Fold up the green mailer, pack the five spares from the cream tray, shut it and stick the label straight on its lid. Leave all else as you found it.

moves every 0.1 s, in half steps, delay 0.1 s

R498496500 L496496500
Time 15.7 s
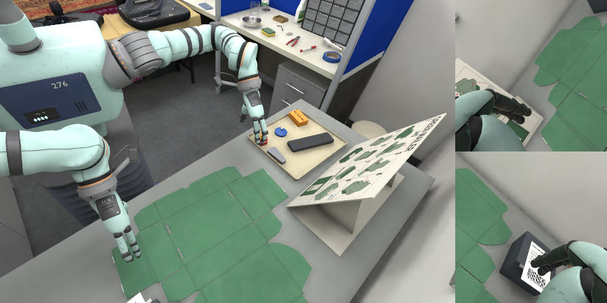C548 R450620301500600500546500411081t513490603i518589604m503590605e376548292 L520614376500600500454500589081t513510603i518411604m503411605e491586467

R498496500 B497503504
B488510513
B476519524
R500492516 L502498516 B466527533
B460533540
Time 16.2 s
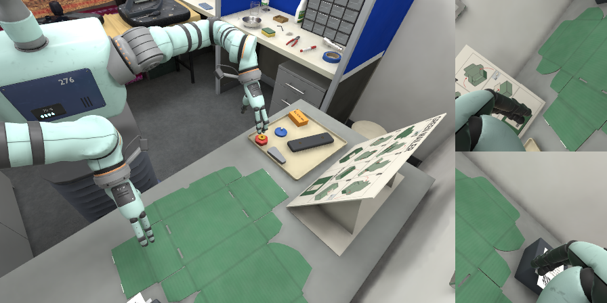C548 R458620317500600501552501414081t513490603i518589604m503590605e385547305 L522614397500600501448499586081t513510603i518411604m503411605e487586487

B457535544
B457533543
B462530538
B471524530
B482515519
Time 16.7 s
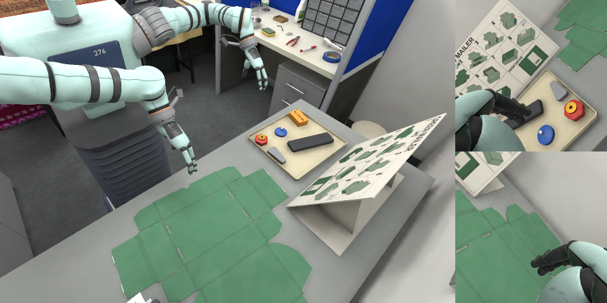C548 R474619358500600500564500423081t513490603i518589604m503590605e403548333 L525615447500600500436500577081t513510603i518411604m503411605e478585528

B493506508
hold
hold
hold
hold
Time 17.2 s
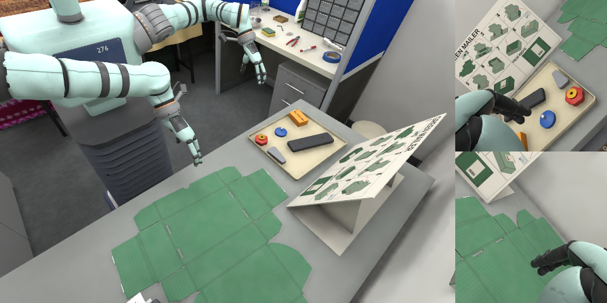C548 R475620360500600501565501424081t513490603i518589604m503590605e404548336 L525614449500600500435499576081t513510603i518411604m503411605e476585532

hold
hold
hold
hold
hold
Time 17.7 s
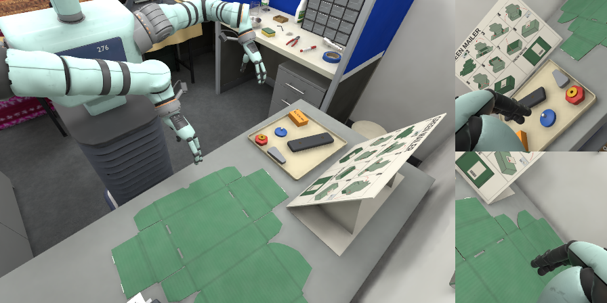C548 R475620361500600500565500424081t513490603i518589604m503590605e404548336 L525615450500600500435500576081t513510603i518411604m503411605e476585532

R498498502 L498498502
R498510502e507492513 L498510502e500498500
R498526500e510490519 L498524500e498502500
R496530498e510498517 L498530498e498514498
R498520498e508496517 L498520498e498514498
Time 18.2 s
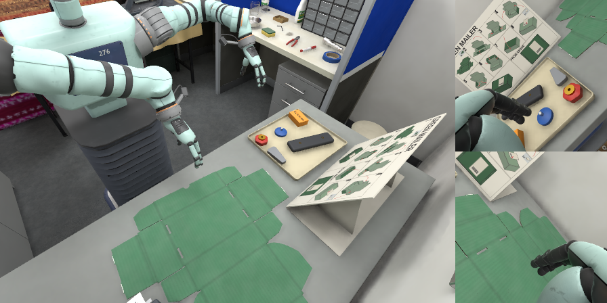C548 R475626361500600500565500424081t513490603i518589604m503590605e406547339 L525620450500600500435500576081t513510603i518411604m503411605e476587532

R496502500e504484520 L496504500e496502500
Re501486514
hold
hold
hold
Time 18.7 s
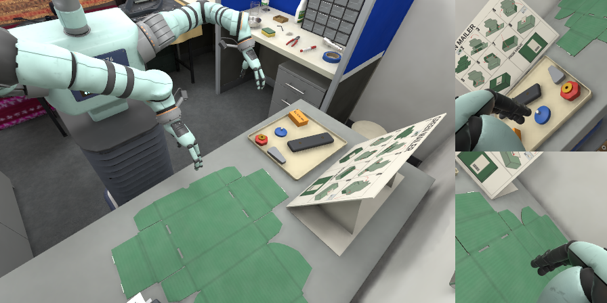C548 R475626361500600500565500424081t513490603i518589604m503590605e406544341 L525621450500600500435500576081t513510603i518411604m503411605e475587532

hold
hold
L500498498498498502500e504510500
L506500497494494503500e507522493
L510504495492492505500e511532491
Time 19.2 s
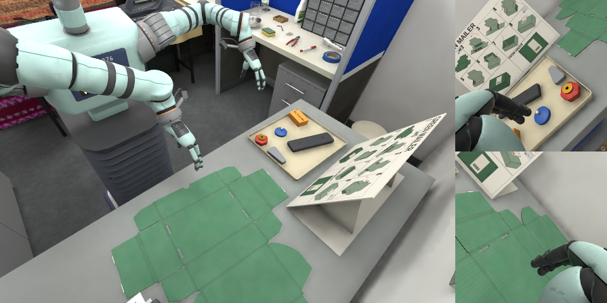C548 R475626361500600500565500424081t513490603i518589604m503590605e406544341 L526621450499600498433501575081t513510603i518411604m503411605e476589531

Re502500502 L513508489491492509500e518546484
L516510480491490509500e524550477
L517516472489490511500e529562469
L518516462487492513500e534568458
L517518450487492515500e539574446
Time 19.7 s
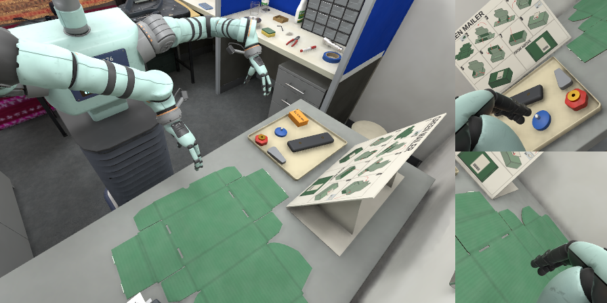C548 R475626361500600500565500424081t513490603i518589604m503590605e406544341 L531626443488599488427500569081t513510603i518411604m503411605e482605524

L516522436490496517500e546572433
L512524422494500517500e550566421
L509522409497504514500e553560406
L504516397499508512500e554550394
L495508388503510510500e553538384
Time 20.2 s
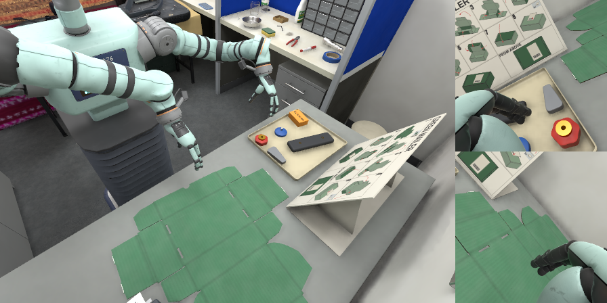C548 R475626361500600500565500424081t513490603i518589604m503590605e406544341 L534633419472595484429491570081t513510603i518411604m503411605e497621500

L488498381509514505500e550524376
L482488379510516499500e545508373
L476478384512516495500e538494376
L473468390513518491500e532482380
L472462400513516485500e525472387
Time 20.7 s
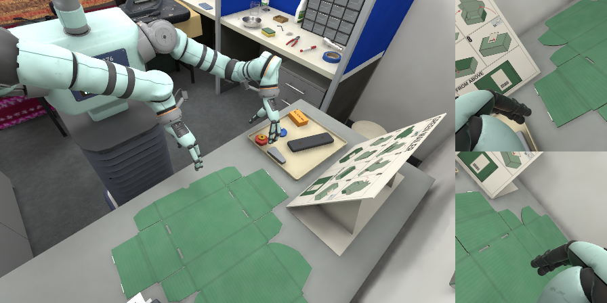C548 R475626361500600500565500424081t513490603i518589604m503590605e406544342 L530630387471596499440482578081t513510603i518411604m503411605e509621466

L473460414512514483500e516468400
L475458428512512483500e509464413
L476460442510510483500e505466427
L479464456506508483500
L487472469505504487500
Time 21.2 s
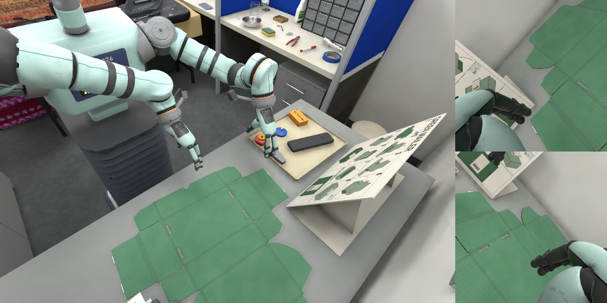C548 R475626361500600500565500424081t513490603i518589604m503590605e407544342 L525620368487598513446482582081t513510603i518411604m503411605e512611445

L490482483503502494500
hold
hold
L498496500
hold
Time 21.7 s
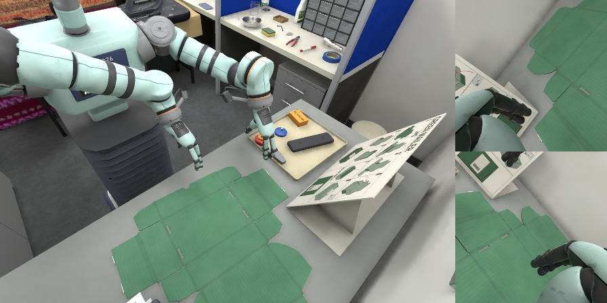C548 R475626361500600500565500424081t513490603i518589604m503590605e407544342 L524618366490598515447482583081t513510603i518411604m503411605e512609442

hold
R496500504504502500500
R493504513512506501500
R492506521522510500500e497512486
R489510531532514501500e494514482
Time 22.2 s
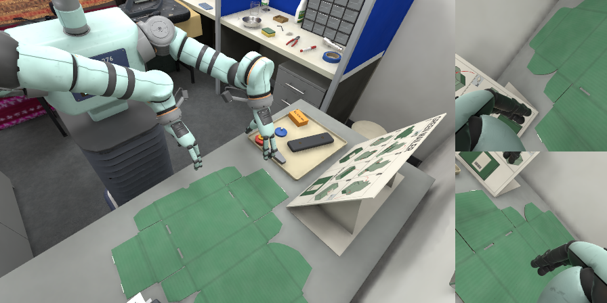C548 R474627364500600509561508422081t513490603i518589604m503590605e406545340 L524618366490598515447482583081t513510603i518411604m503411605e512609442

R486512542542520502500e494522477
R487508550552526501500e493526475
R488500560560530502500e487528467
R489490567569536505500e486536465
R493480569579544508500e484542461
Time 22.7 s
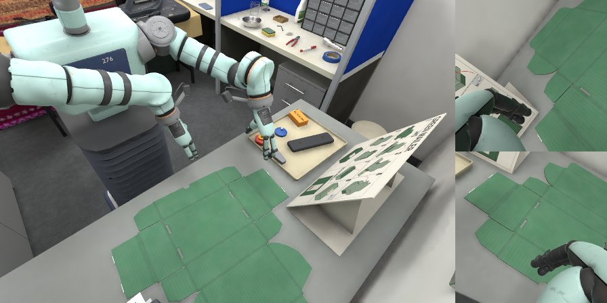C548 R472629380507582557539551423081t513490603i518589604m503590605e404552333 L524618366490598515447482583081t513510603i518411604m503411605e512609442

R499464568587552509500e480544460
R506442562594558513500e474544458
R515426549600564518500e472554457
R525410528607568523500e465558455
R532400499611572529500e461564456
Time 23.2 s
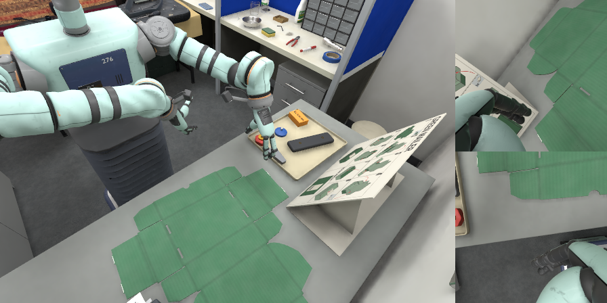C548 R477610396547513587497599487081t513490603i518589604m503590605e397563322 L524618366490598515447482583081t513510603i518411604m503411605e512609442

R539396464616576535500e456566458
R541400430623578540500e452568461
R538412398625576544500e448570465
R533432370629576547500e445572469
R523454349634574549500e445568475
